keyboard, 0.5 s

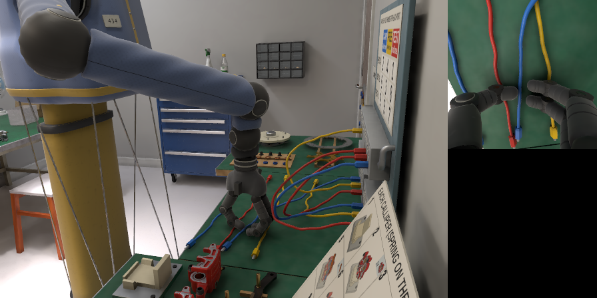R 38 497 881, -1 100 -2, 85 0 -53, 14, tips 0 -19 158, 15 17 160, -15 17 160. Base. Camera 499, -1 29 96, 100 5 0

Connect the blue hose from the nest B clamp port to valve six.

> a1 s3
